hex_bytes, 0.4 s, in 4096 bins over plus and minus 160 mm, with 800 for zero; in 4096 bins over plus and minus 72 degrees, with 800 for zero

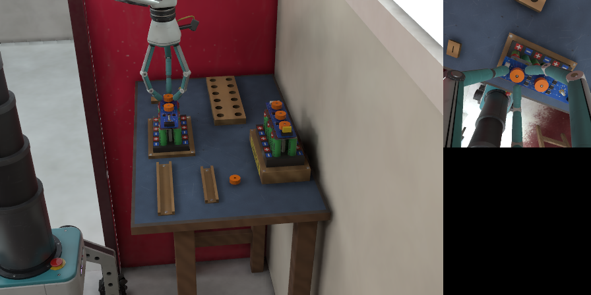R -141 702 1330, 0 100 0, -1 0 -100, 31, tips 0 -22 200, 19 11 199, -19 11 200. Camera 804, 0 55 84, 100 1 0

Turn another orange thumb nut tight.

8057FE8198037FE9B0F6A80087E8007A97CC80C8627C47FF
